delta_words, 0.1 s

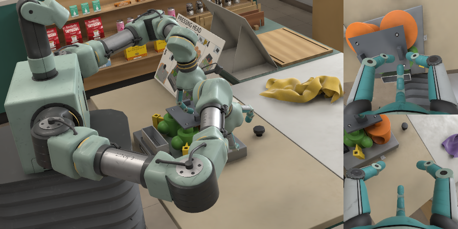R 87 740 1235, 23 77 59, 83 16 -53, 77, tips 0 -46 147, 41 24 147, -40 23 147. L -8 775 1445, 10 99 8, 65 0 -76, 27, tips 0 22 145, 14 -16 144, -18 -11 144. Base. Camera 950, -6 48 88, 99 12 0

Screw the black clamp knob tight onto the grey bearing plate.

R right 0 tipaway 0 open 1i500500500m500500500 L right 38 up 20 away 17 tipnear 10 ccw 17 tipright 5 open 21t500510501i514499502m490495503 B500500500
